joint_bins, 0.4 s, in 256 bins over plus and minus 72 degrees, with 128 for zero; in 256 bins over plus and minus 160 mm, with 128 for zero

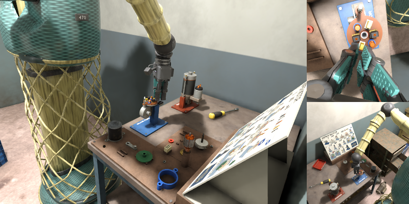R joints 105 3 53 112 93 51 -137, 522 158 142, -2 0 -100, -87 50 2, 10. Torso joints 820. Base. Camera 1003 -466 490, -57 69 -43, 75 66 6

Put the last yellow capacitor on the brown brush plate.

132 136 128 129 132 129 132 114 128 128 128 128
